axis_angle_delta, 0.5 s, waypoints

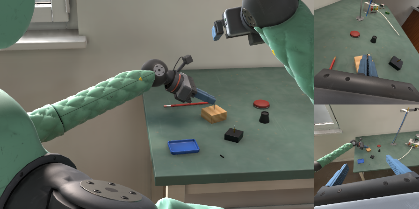R 658 -152 468, 71 51 -49, 64 -75 15, 110. L 1075 135 68, 55 -68 -48, -78 -63 0, 3. Camera -284 -576 798, 74 50 -44, 56 -83 0

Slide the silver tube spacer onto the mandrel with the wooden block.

right position: 0.0 0.0 0.0; rotation: -0.70 -0.71 -0.04 0.1
left position: -0.1 0.0 -0.4; rotation: 0.46 0.88 -0.12 0.7; gripper: 0.0
